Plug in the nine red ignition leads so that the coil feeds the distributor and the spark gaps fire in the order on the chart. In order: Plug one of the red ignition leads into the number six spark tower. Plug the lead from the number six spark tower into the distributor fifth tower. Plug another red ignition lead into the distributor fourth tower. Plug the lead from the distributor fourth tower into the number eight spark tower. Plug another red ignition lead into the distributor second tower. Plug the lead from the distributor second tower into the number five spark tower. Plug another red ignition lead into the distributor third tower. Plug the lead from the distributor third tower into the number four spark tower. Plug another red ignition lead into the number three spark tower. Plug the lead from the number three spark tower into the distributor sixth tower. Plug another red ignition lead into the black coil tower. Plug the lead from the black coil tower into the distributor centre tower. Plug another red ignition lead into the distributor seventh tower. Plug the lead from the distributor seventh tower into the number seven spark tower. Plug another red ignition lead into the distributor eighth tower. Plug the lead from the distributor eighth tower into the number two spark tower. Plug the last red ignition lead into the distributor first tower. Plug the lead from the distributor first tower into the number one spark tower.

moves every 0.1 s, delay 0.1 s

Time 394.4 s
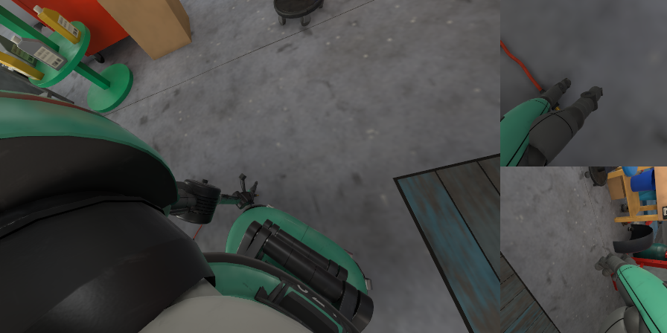C567 R616495237560580489478529593096t515464606i521630607m504630608r487631604l470624585e611512171 L457727279576565511565426482049t568412587i534353592m506343598r477352593l451376582e438595259 E535550

hold
L500501500
Le512502496
hold
hold
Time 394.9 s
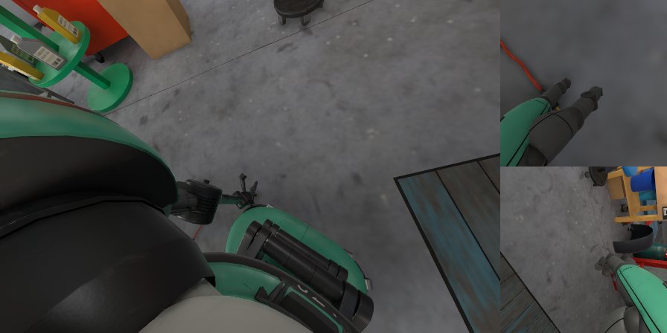C567 R616495237560580489478529593096t515464606i521630607m504630608r487631604l470624585e611512172 L457727279575565511566426483049t568412587i534353592m506343598r477352593l451376582e441595258 E535550

hold
Lm499500499
hold
Lt499498498i499501501
Lt496493494i496502502r501501501
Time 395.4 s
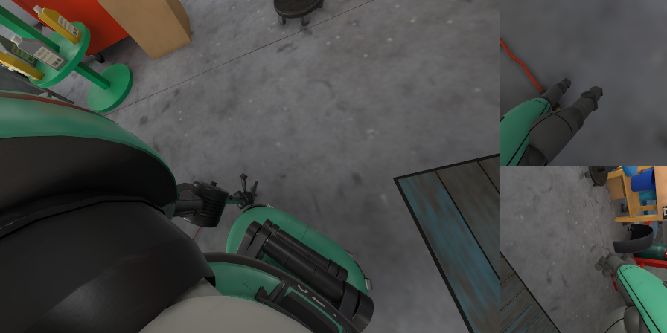C567 R616495237560580489478529593096t515464606i521630607m504630608r487631604l470624585e611512172 L457728279574567511567428483048t568412587i534353592m506345600r477352593l451376582e443595257 E535550

Lt496490490i494502503m499502503r503501502l503499500
Lt490488491i494502503m498500500r505502503l506499500
Lt490490494m498502502r505502503l507499500
Lt494495497m498504504r503500500l506500501
Lt496497499m498501501r503499499l504501502
